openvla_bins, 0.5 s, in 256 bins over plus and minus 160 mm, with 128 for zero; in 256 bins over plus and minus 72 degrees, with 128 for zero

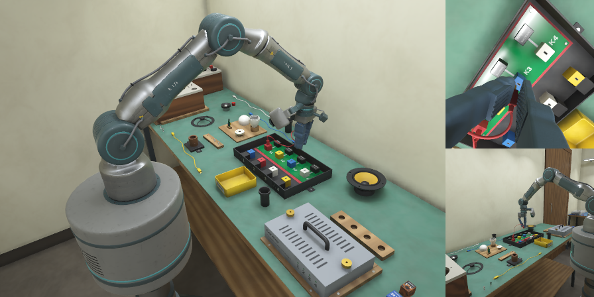R 292 -14 1278, -1 86 51, -65 38 -65, 8. Base. Camera 784, -10 -85 -51

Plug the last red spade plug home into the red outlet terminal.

60 135 145 163 118 162 1 128 128 128
